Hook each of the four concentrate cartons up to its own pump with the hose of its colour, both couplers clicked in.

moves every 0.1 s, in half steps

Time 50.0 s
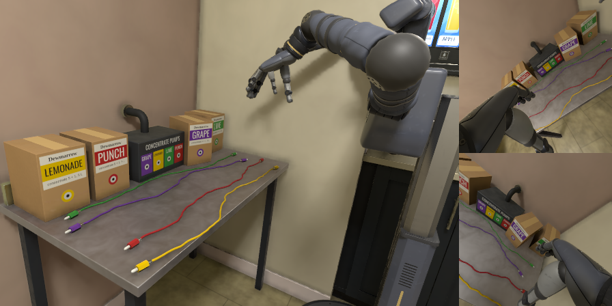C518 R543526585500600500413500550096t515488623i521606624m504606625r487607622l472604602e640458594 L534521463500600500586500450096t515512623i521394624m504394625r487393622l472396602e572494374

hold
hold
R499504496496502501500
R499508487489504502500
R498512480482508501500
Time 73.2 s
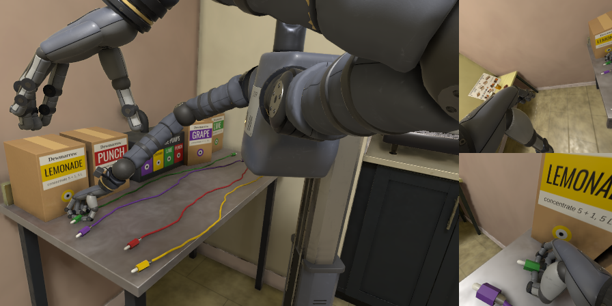C518 R387632449490589455402500522004t518532605i520559606m506543569r490540562l479540556e461549518 L457521338500600500600500507096t515512623i521394624m504394625r487393622l472396602e538494286

Rt502520490i501482490m500500497r500500497l500500498
Rt502521488i503480488m500500497r500500497l500500498
Rt502522488i504479488m500500497l500500498
R500496500m500500497r500501497l500501498
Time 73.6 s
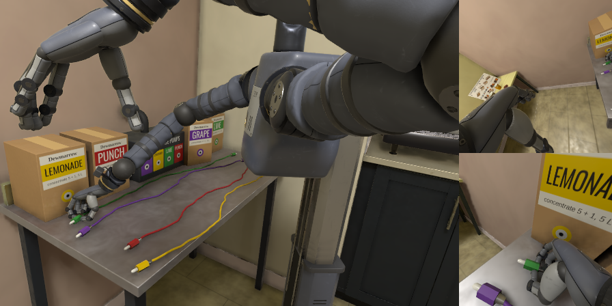C518 R387632449490588455402500522003t518533606i519560607m506544566r490540559l479540553e461549518 L457521338500600500600500507096t515512623i521394624m504394625r487393622l472396602e538494286

R500482500500502500500
R504464499498508500500t502522487i505478486m500501498l500501498e498480514
R514442500498516500500t502522486r500501499e501474522
R533428501500524498500e509474531
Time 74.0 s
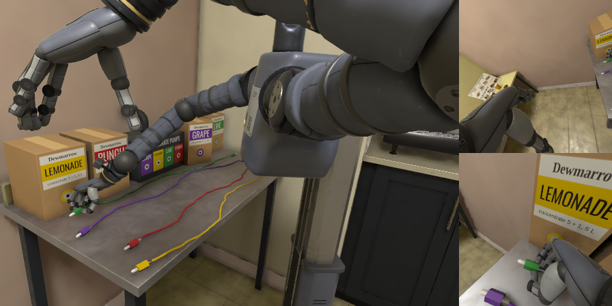C518 R389622449486588455405500530004t518533606i518559608m506544563r490541557l478541551e462546521 L456521338500600500600500507096t515512623i521394624m504394625r487393622l472396602e538494286

R553418500499532496500e513478532
R569418504497536496500m500501500r499501499l500501500e517482532
R578420509495536497500e516482530
R580428521495538497500e518486530
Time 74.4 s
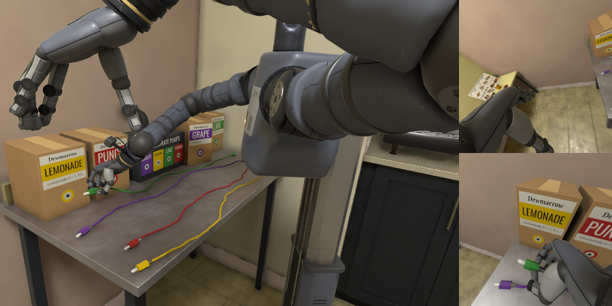C518 R404605451476588458416504554004t518533606i518559608m506545563r490542556l478542551e465541529 L457521338500600500600500507096t515512623i521394624m504394625r487393622l472396602e538494286

R578434535497538494500e521484531
R572440552495538493500e528482536
R565450569495538493500e535476545
R555460583495536493500
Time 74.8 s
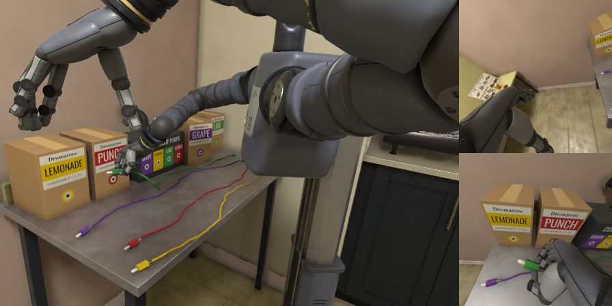C518 R417594461469587462432508573004t518533606i518559608m506545563r490542556l478542551e471537537 L457521338500600500600500507096t515512623i521394624m504394625r487393622l472396602e538494286

R544466595495536493500
R537474602495534493500
R530482607495532495500
R526486607495532495500
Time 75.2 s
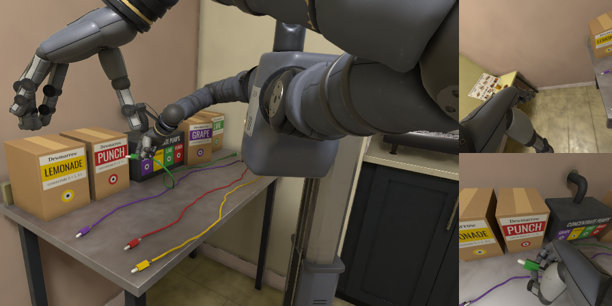C518 R425587486463587468456515589004t518533606i518559608m506545563r490542556l478542551e485531549 L457521338500600500600500507096t515512623i521394624m504394625r487393622l472396602e538494286

R522490608495532495500
R520494608495530495500
R518500609493530495500
R518502609493530497500
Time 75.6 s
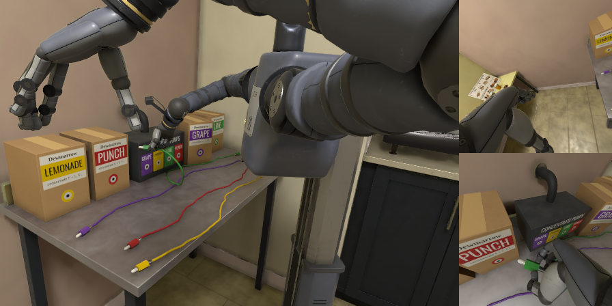C518 R429586507460587472476520595004t518533606i518559608m506545563r490542556l478542551e503522558 L457521338500600500600500507096t515512623i521394624m504394625r487393622l472396602e538494286

R520508610493530497500
R520512608493532497500
R522516606493532497500
R525524603493534497500
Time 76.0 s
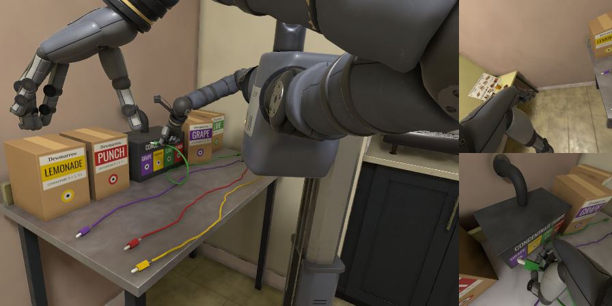C518 R434589534455587478502526597004t518533606i518559608m506545563r490542556l478542551e516515561 L457521338500600500600500507096t515512623i521394624m504394625r487393622l472396602e538494286

R531534601492536497500
R537544590492536497500e533490501 Le500500500
R544552579492536499500
R546562566492538501500
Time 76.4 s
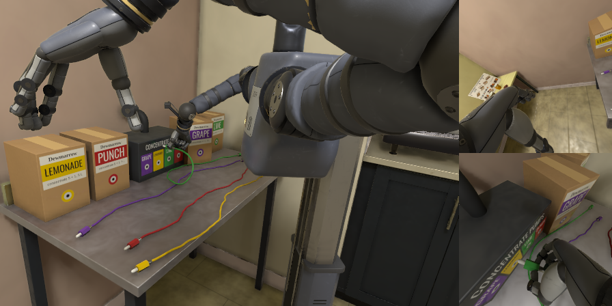C518 R443600553451586485529532590004t518533606i518559608m506545563r490542556l478542551e524512561 L457521338500600500600500507096t515512623i521394624m504394625r487393622l472396602e538494286

R552572553492538499500
R544564538494532499500
R528544522496520501500e504518499 Le498500500
R514526510498510500500e510526501 Le498500500
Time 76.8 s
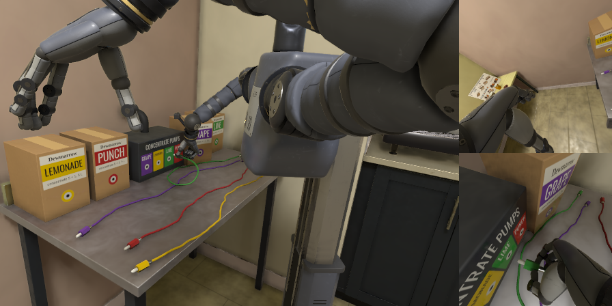C518 R450611560448585491545536582004t518533606i518559608m506545563r490542556l478542551e524513561 L457521338500600500600500507096t515512623i521394624m504394625r487393622l472396602e538494286

R509518509498508500500e514528500 Le500500500
R511522506498508500500e512528498 Le502500500
R507516503498506500500e508524497
R502508500e502510500
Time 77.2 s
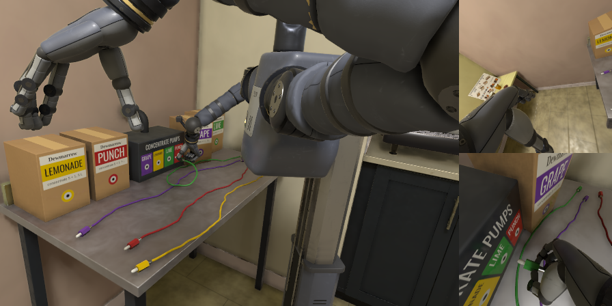C518 R452615562447585493550538578004t518533606i518559608m506545563r490542556l478542551e526519561 L457521338500600500600500507096t515512623i521394624m504394625r487393622l472396602e538494286

R502504500e502502500
Re500502500
hold
hold
